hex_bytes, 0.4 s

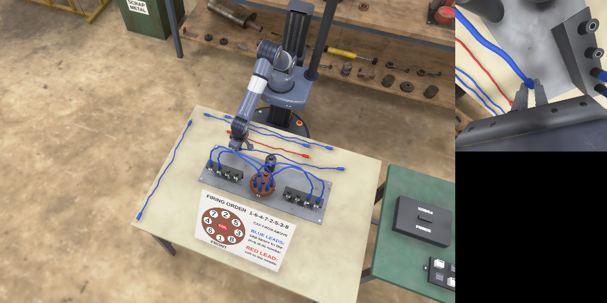R 13 1407 807, -4 100 3, -57 0 -82, 15. Base. Camera 1529, -3 87 49, 100 3 0

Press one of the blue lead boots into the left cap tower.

ACD9A270F7DBB4A96DFF3800800800
